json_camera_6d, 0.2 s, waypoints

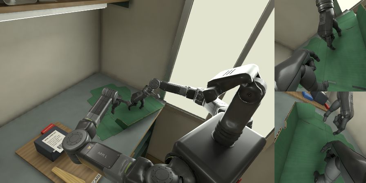R -11 117 1137, -17 80 58, -94 5 -33, 39, tips 12 12 119, 16 89 122, 7 44 74, -10 41 66, -22 39 60. L -133 106 1040, -19 74 65, -29 59 -76, 44, tips 14 -7 121, 15 -89 123, 6 -44 75, -10 -40 66, -21 -39 60. Base. Camera 1621, 14 -80 -58
{"right": {"position": [-0.011, 0.117, 1.137], "rotation": [0.294, 0.602, -0.742, -0.941, 0.048, -0.334], "gripper": 0.039, "thumb": [0.012, 0.012, 0.119], "index": [0.016, 0.089, 0.122], "middle": [0.007, 0.044, 0.074], "ring": [-0.010, 0.041, 0.066], "little": [-0.022, 0.039, 0.060]}, "left": {"position": [-0.133, 0.106, 1.040], "rotation": [0.939, 0.328, -0.105, -0.290, 0.587, -0.756], "gripper": 0.044, "thumb": [0.014, -0.007, 0.121], "index": [0.015, -0.089, 0.123], "middle": [0.006, -0.044, 0.075], "ring": [-0.010, -0.040, 0.066], "little": [-0.021, -0.039, 0.060]}, "base": [0.000, 0.000, 0.000]}

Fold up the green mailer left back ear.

{"right": {"position": [-0.011, 0.130, 1.144], "rotation": [0.298, 0.596, -0.746, -0.944, 0.069, -0.323], "gripper": 0.039, "thumb": [0.011, 0.013, 0.119], "index": [0.016, 0.089, 0.123], "middle": [0.007, 0.044, 0.074], "ring": [-0.010, 0.041, 0.066], "little": [-0.021, 0.039, 0.060]}, "left": {"position": [-0.184, 0.115, 1.041], "rotation": [0.896, 0.411, -0.168, -0.406, 0.604, -0.686], "gripper": 0.045, "thumb": [0.015, -0.005, 0.122], "index": [0.015, -0.089, 0.123], "middle": [0.006, -0.044, 0.075], "ring": [-0.010, -0.040, 0.066], "little": [-0.021, -0.039, 0.060]}, "base": [0.000, 0.000, 0.000]}
